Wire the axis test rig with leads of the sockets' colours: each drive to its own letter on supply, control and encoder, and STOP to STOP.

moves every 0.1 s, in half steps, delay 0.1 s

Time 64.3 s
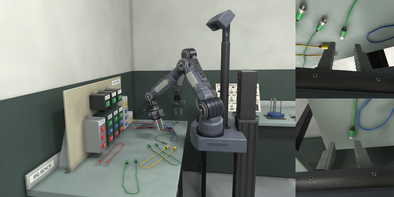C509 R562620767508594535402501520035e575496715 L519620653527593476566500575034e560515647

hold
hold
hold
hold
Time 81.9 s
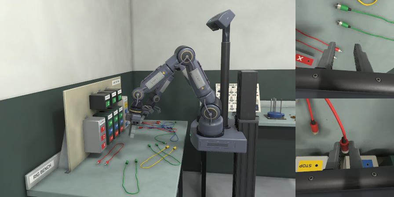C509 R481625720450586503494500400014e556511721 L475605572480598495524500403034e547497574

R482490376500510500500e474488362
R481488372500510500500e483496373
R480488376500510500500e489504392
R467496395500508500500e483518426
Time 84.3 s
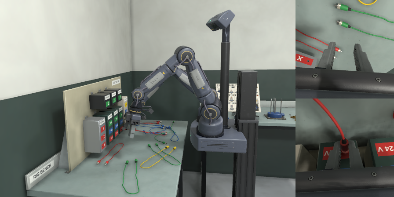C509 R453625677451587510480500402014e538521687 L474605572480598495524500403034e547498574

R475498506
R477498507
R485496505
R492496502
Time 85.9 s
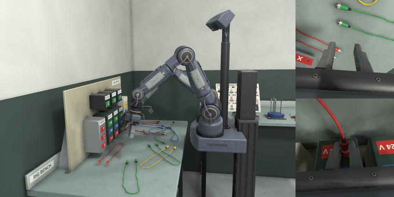C509 R451625678451586510480500402014e537522687 L474605572480598495524500403034e548497574

hold
hold
hold
hold
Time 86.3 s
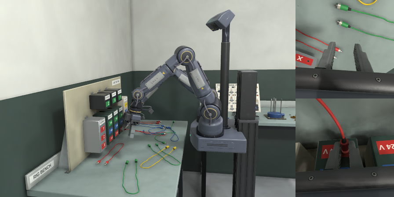C509 R451625678451586510480500402014e537522687 L474605572480598495524500403034e548497574

hold
hold
hold
hold
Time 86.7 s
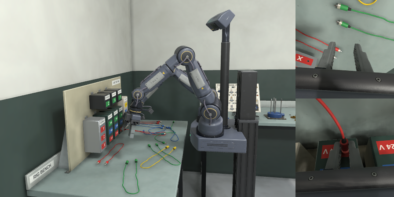C509 R451625678451586510480500402014e537522687 L474605572480598495524500403034e548497574

hold
hold
hold
hold
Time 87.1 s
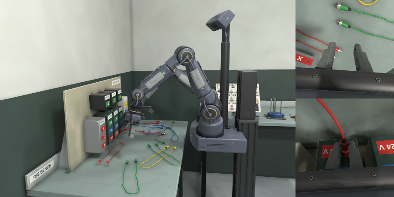C509 R451625678451586510480500402014e537522687 L474605572480598495524500403034e548497574

hold
hold
hold
hold
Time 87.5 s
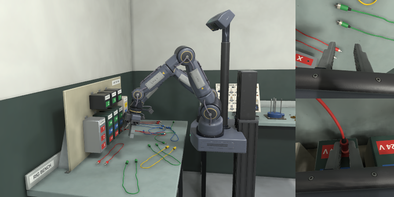C509 R451625678451586510480500402014e537522687 L474605572480598495524500403034e548497574

hold
hold
hold
hold
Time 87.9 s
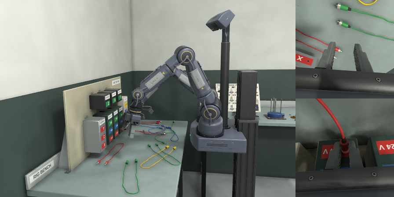C509 R451625678451586510480500402014e537522687 L474605572480598495524500403034e548497574

hold
hold
hold
hold
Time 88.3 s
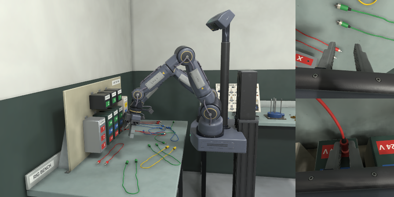C509 R451625678451586510480500402014e537522687 L474605572480598495524500403034e548497574

hold
hold
hold
hold
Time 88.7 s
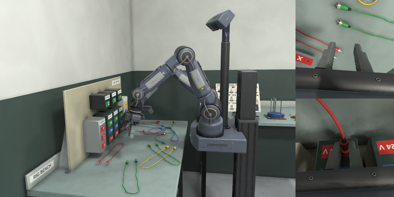C509 R451625678451586510480500402014e537522687 L474605572480598495524500403034e548497574

hold
hold
hold
hold
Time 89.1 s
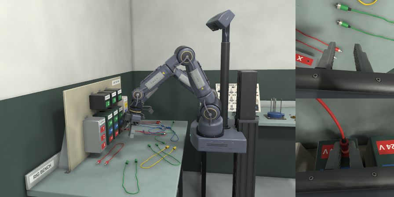C509 R451625678451586510480500402014e537522687 L474605572480598495524500403034e548497574

hold
hold
hold
hold
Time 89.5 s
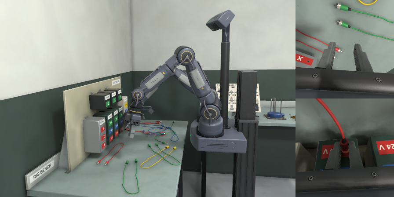C509 R451625678451586510480500402014e537522687 L474605572480598495524500403034e548497574

hold
hold
hold
hold
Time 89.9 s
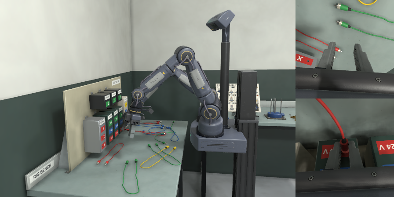C509 R451625678451586510480500402014e537522687 L474605572480598495524500403034e548497574

hold
hold
hold
hold
